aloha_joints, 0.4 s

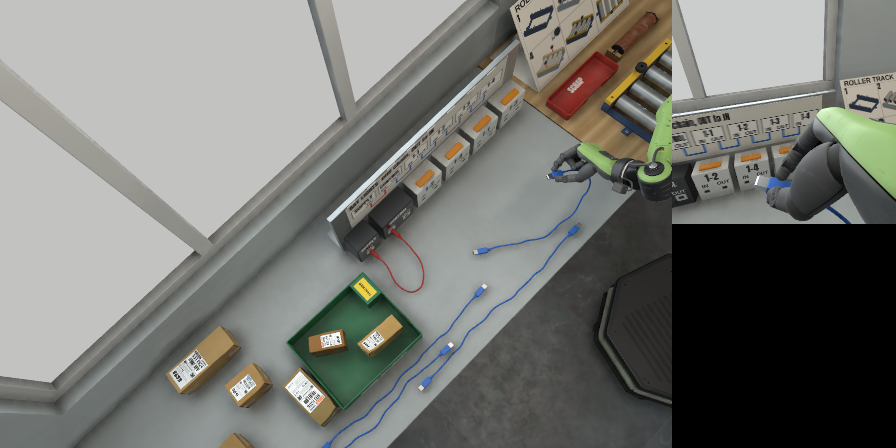R joints -13 60 135 -107 136, 406 -455 292, 60 -22 -77, -19 -97 13, 3, tips 17 34 124, 17 58 125, 6 45 63, -10 43 55. Torso joints 809. Base. Camera 949 -71 1621, -1 -36 -93, -90 42 -15
[-0.222, 1.051, 2.355, -1.863, 2.366, 0.03, 0.017, 0.034, 0.124, 0.017, 0.058, 0.125, 0.006, 0.045, 0.063, -0.010, 0.043, 0.055, 0.809, 0.000, 0.000, 0.000]

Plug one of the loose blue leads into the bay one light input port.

[-0.333, 0.980, 2.258, -1.870, 2.391, 0.00, 0.018, 0.043, 0.121, 0.017, 0.049, 0.122, 0.006, 0.045, 0.063, -0.010, 0.043, 0.056, 0.809, 0.000, 0.000, 0.000]
